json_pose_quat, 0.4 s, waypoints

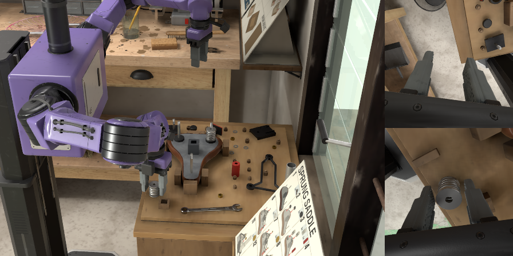R 309 -111 840, -1 1 -100, 97 -26 -1, 44. L 410 348 1037, 0 0 -100, -43 -90 0, 44. Base. Camera 495 -1299 1793, -5 85 -53, 100 7 1
{"right": {"position": [0.309, -0.111, 0.840], "rotation": [0.004, -0.793, -0.609, 0.000], "gripper": 0.044}, "left": {"position": [0.410, 0.348, 1.037], "rotation": [0.001, -0.976, 0.218, 0.002], "gripper": 0.044}, "base": [0.000, 0.000, 0.000]}

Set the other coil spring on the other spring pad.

{"right": {"position": [0.309, -0.111, 0.839], "gripper": 0.024}, "left": {"position": [0.410, 0.349, 1.037]}}
